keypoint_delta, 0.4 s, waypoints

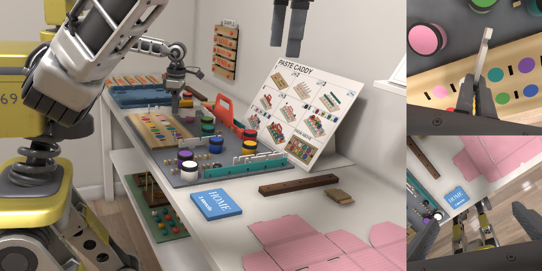R 146 80 647, 0 100 0, 4 0 -100, 110. L -79 408 1262, 0 100 0, -15 0 -99, 5. Base. Camera 487, 2 37 93, 100 -6 0

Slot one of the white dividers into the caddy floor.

R500500500499499500499499500 L425515564508500506489500494 B500500500
